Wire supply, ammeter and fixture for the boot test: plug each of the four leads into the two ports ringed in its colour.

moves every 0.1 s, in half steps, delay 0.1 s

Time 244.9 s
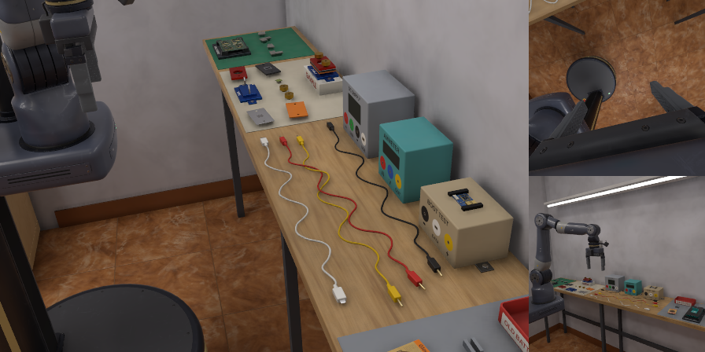C531 R428583458500600500518500402110e384506528

hold
B502497500
B506490500
B512479501
B519469501
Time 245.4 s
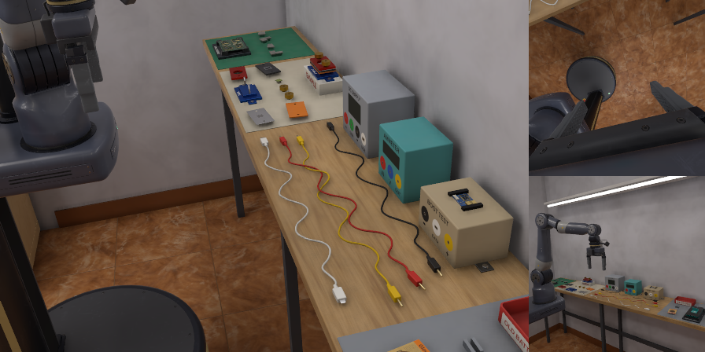C531 R430583456500600500518500402110e385506527

B525460501
B529453502
B531448502
B532446502
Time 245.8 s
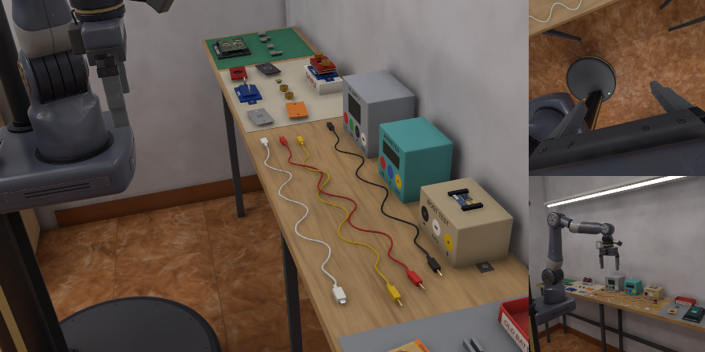C531 R445583441500600500519500402110e398506513

B533444502
B533445502
B531449502
B528454502
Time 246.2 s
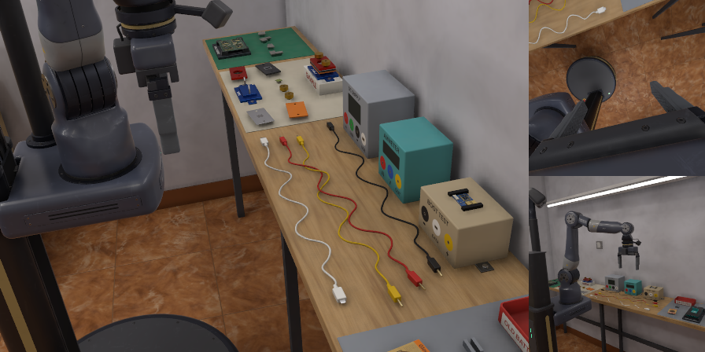C531 R464583420500600500519500402110e417506492

B524461501
B519468501
B513478501
B507488500
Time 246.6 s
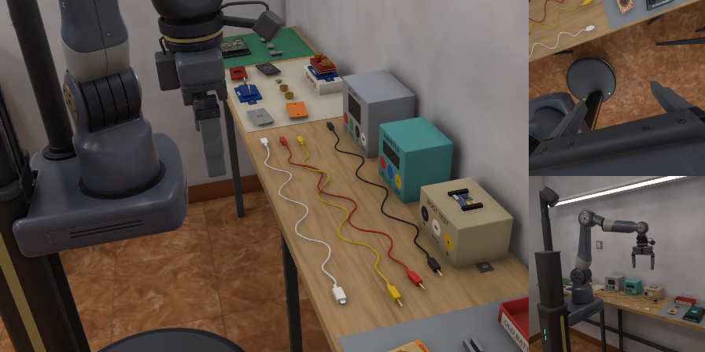C531 R477583406499600501520501402110e431506477

R497498503
hold
hold
hold
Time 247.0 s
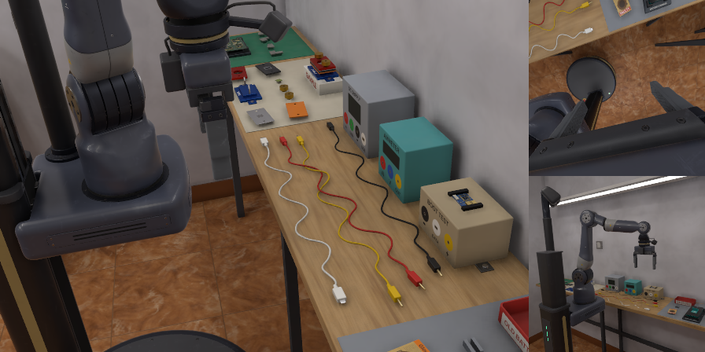C531 R478583405500600500520500402110e433506475

hold
R514500514
R532500533501498497490
R556500558500496496500
R576500580502496493486
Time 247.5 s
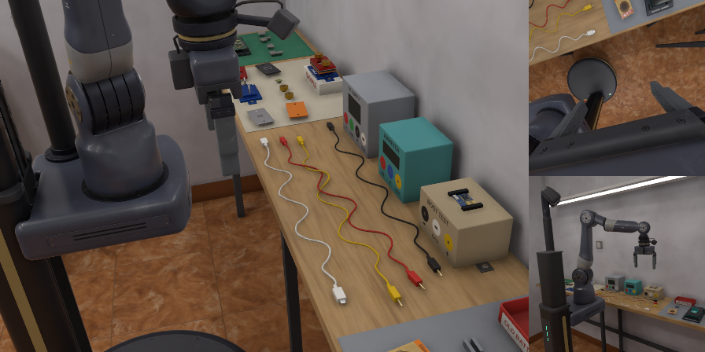C531 R482583408500600501520501402106e434506476

R584500596502494493500
R581500606501494491492
R574502615503494490500
R567502620503494490492
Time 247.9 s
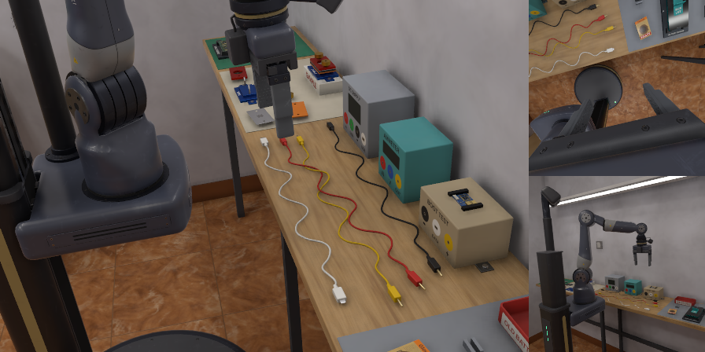C531 R499583428505600501524500403084e433505482

R558502623503494492500
R547504630505494492492
R536504632505494490500
R528504635503494490492
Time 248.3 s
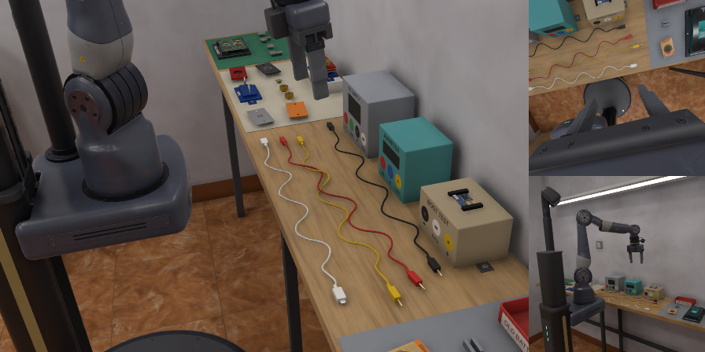C531 R511584455511599503528500404068e430504487

R515504635503494492500
R505506637505494492491
R494508635505494492500
R484508632505492492489
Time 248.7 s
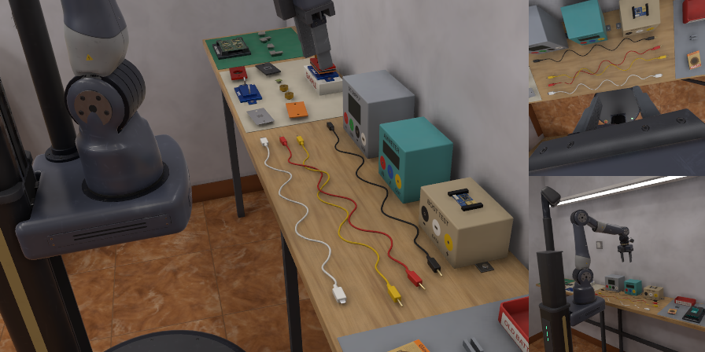C531 R515585485517598505533500405051e424504491

R474508628505492492500
R469506619505494492500
R472506588504496494500
R483504556
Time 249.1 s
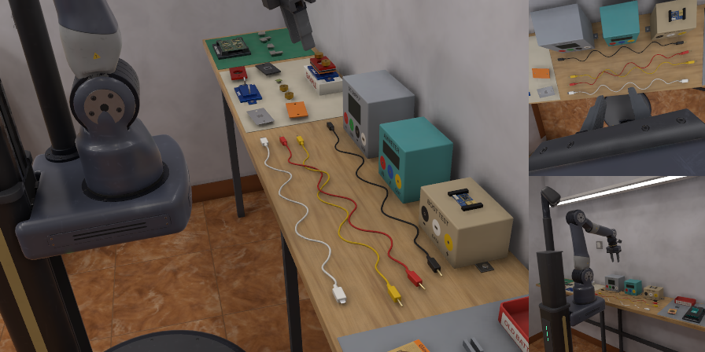C531 R510587512522597509537500407040e418504490

R491502527502498499500
hold
hold
hold
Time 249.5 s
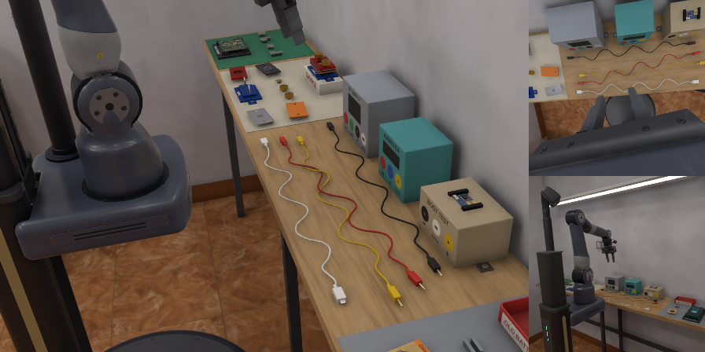C531 R507588520524597510539500408040e417504489

hold
R500506500e500506500
R500518500e500518500
R500530500e497530499
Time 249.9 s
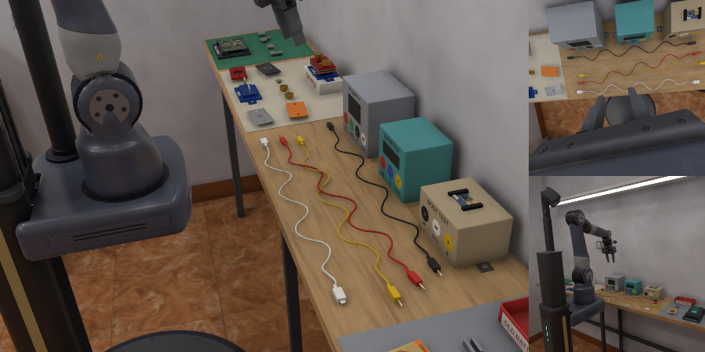C531 R507589520524597510539500408040e417504489

R499540498e498540501
R499548498e500542500
R501550497e503542501
R500546500e500542500
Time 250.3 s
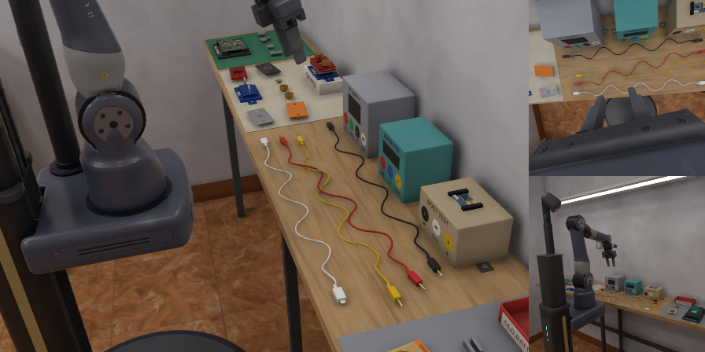C531 R507598520524597510539500408040e417512489

R500544500e500542500
R499542498e500542500
R499542498e500542500
R500540500e497542499
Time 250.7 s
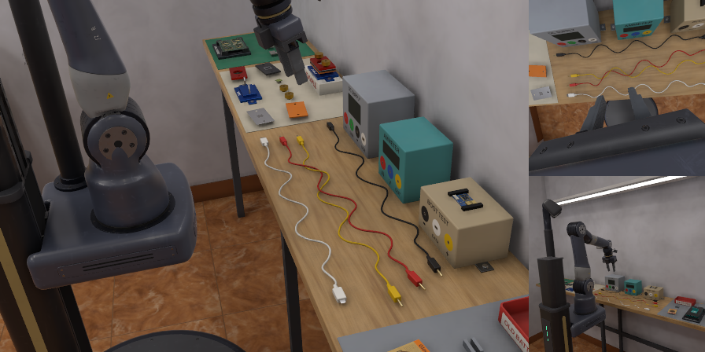C531 R507608520524597510539500408040e418521489

R500540500e497542499
R499540498e497542499
R499542498e500542500
R500542500e500542500
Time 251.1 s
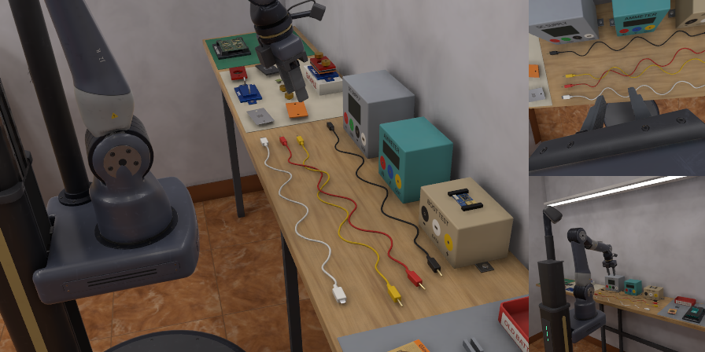C531 R507617520524597510539500408040e417530489

R502538499e498542501
R501540497e497544499
R499538498e497544499
R500530500e495542498
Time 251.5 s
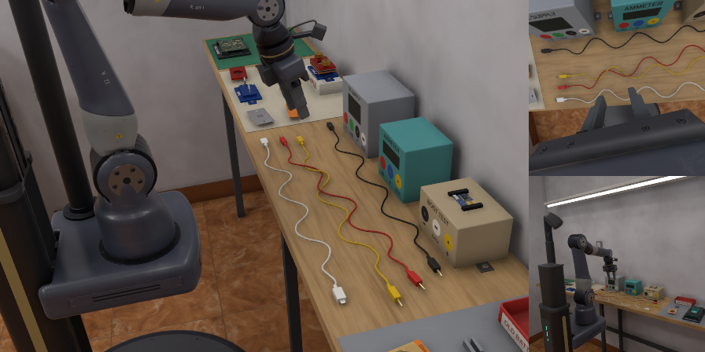C531 R507626520524597510539500408040e417540489

R500518500e496526500
hold
hold
hold
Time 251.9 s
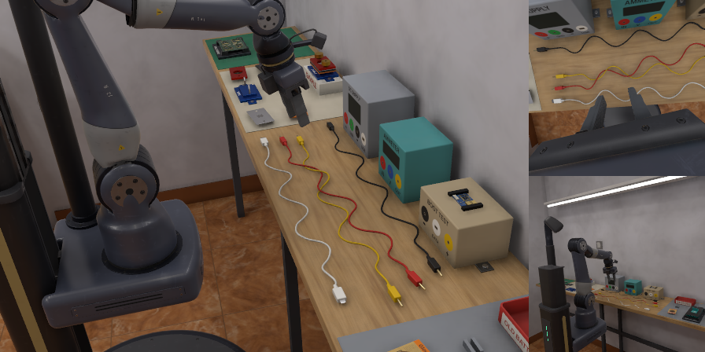C531 R507629520524597510539500408040e417546489

hold
R501506508501494497500
R502512521501484497500
R502520538503470497500
R504528554502460495496
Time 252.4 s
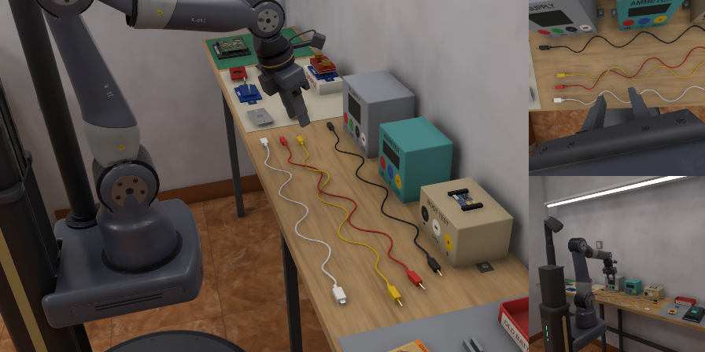C531 R507630522524596512544500410040e418546489

R505534562504454494500
R505536564506452493500
R505536564506450493500
R505534564507450495494
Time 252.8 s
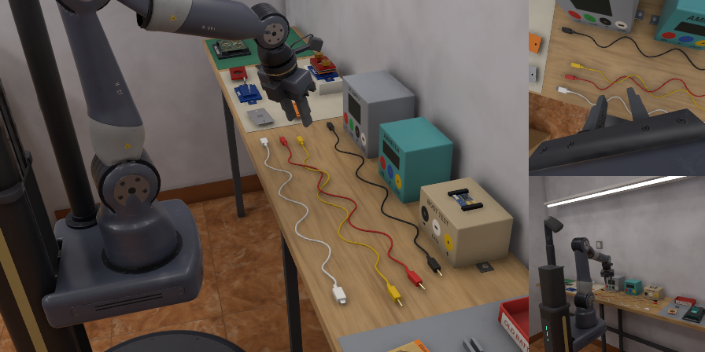C531 R508637535522595522571500429036e425545491

R506534566507450497500
R504534567507448497500
R503534565509450496500
R505534564509452496500
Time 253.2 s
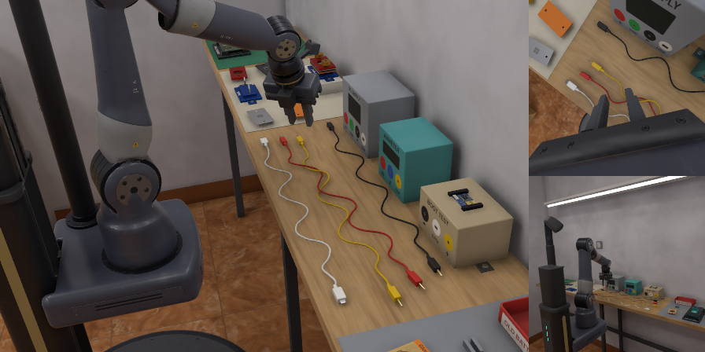C531 R509645549514593534592500461030e436547497

R504536561507454497500
R501536558506456498500
R497534548504464499500
R495532538502470499500
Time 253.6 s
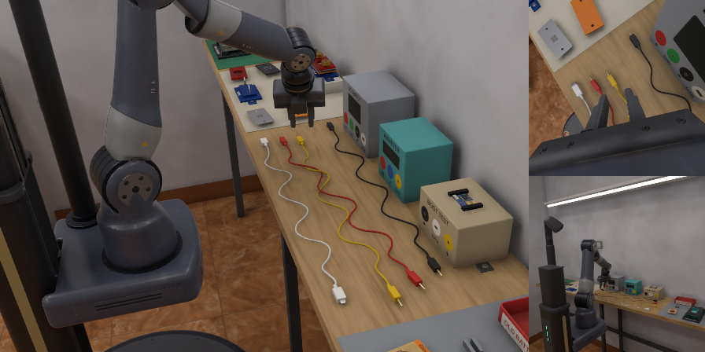C531 R510653563502591542600500494030e448550505

R495524526502478499500
R495514515500488500500
R496506506
R498502501
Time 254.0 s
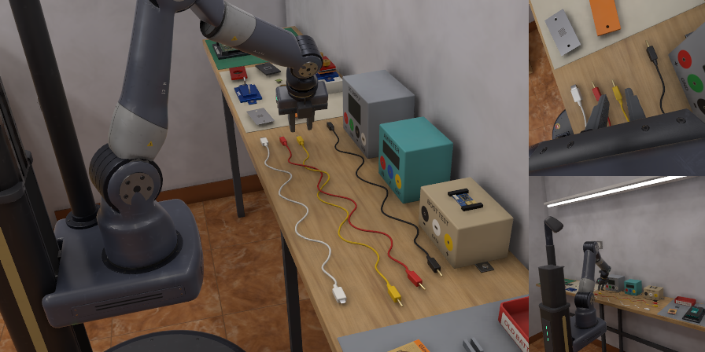C531 R509659570495591542599500511030e454553510

hold
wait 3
R499498496
hold
hold
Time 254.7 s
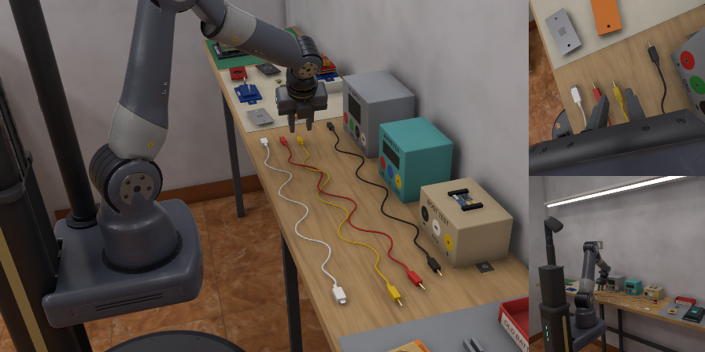C531 R509659570495591542599500511030e455553510

R499498498
hold
R499500498500498500500
R500508500500494500500
R499516503500490500500
R497522503502488499500
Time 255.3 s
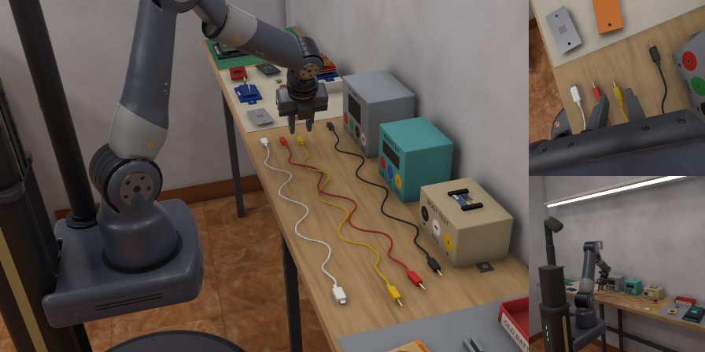C531 R509660570494591542599500515030e455554511

R497526503502488499500
R500524500
R499520498
R499516498
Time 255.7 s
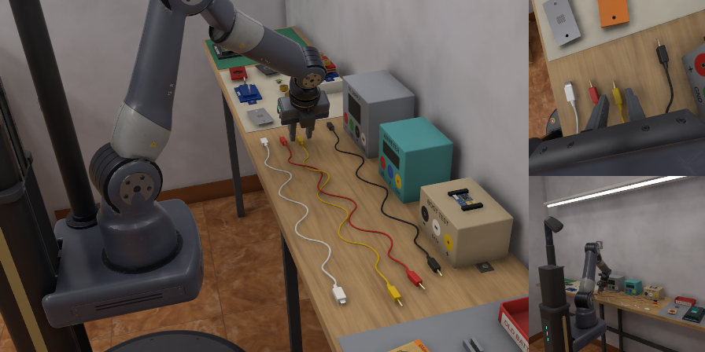C531 R509666570491591542598500521030e459556513

R499510498
R499506498
hold
hold
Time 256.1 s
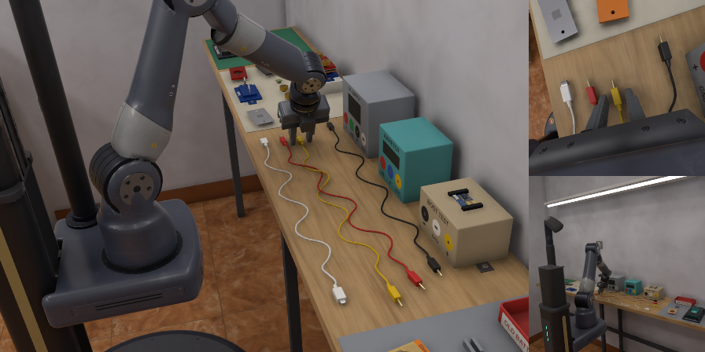C531 R509668570491590542598500521030e460557514

hold
R499498498500500500470
hold
hold
hold
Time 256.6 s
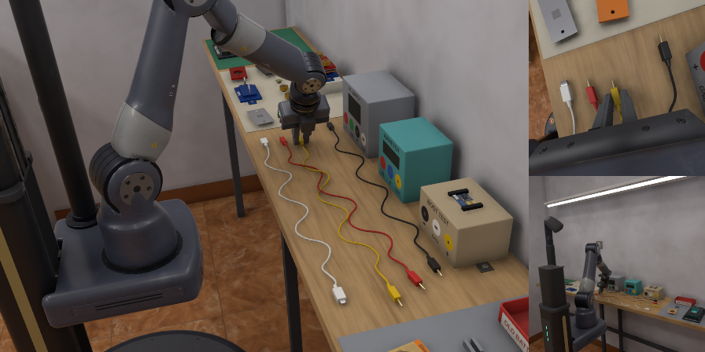C531 R509668570491591542598500521012e460557514

hold
hold
R497492499500502500500
R497484499500508500500
R499472492500520500500
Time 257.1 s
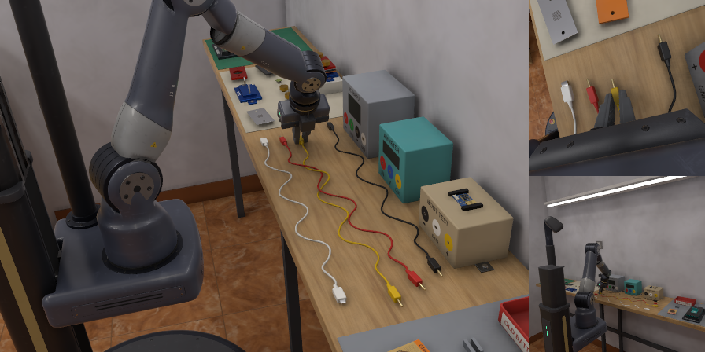C531 R509667570492591542598500519011e460556513

R504464477501532502500
R513464456500540500500
R526472432500548500500
R537482417500552500500
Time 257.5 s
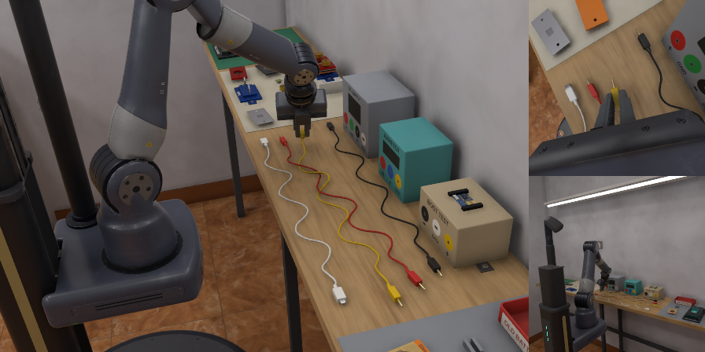C531 R511660564502591542600500494011e453552508

R543486406500554500500
R543488406500552500500
R541490407500552500500
R543490406500552500500
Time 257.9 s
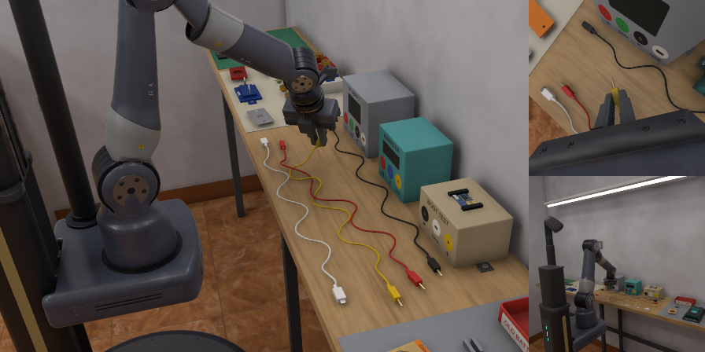C531 R520657544518590539590501456011e448549500

R543488406499552498500
R543488404499554498500
R543490404500554500500
R543492411500552500500
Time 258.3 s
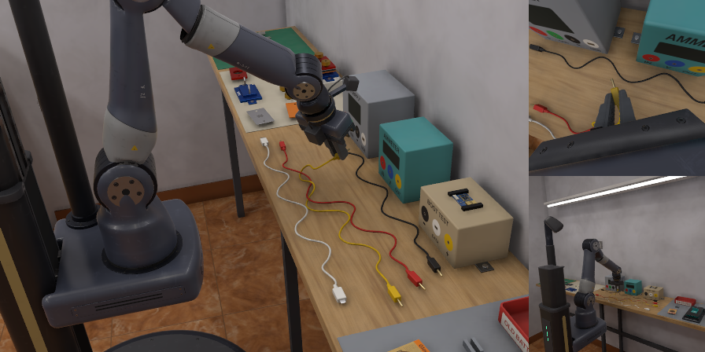C531 R529655524533590529566501425011e446548495

R541496416497550499500
R537502428497546499500
R532510443500542500500
R524512461500532500500
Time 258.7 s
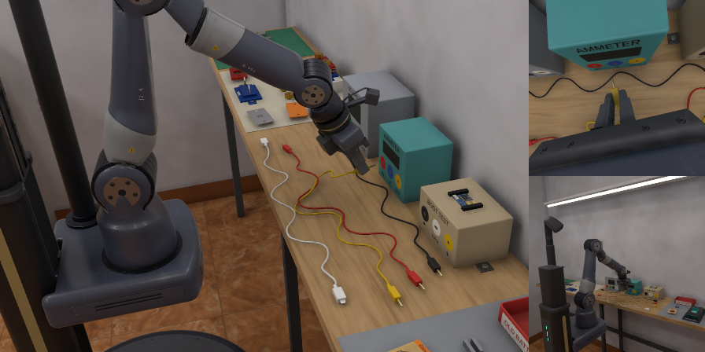C531 R538655508541590516535500406011e447549493

R514510475500522500500
R508504486499512498500
hold
R499500498500502500500
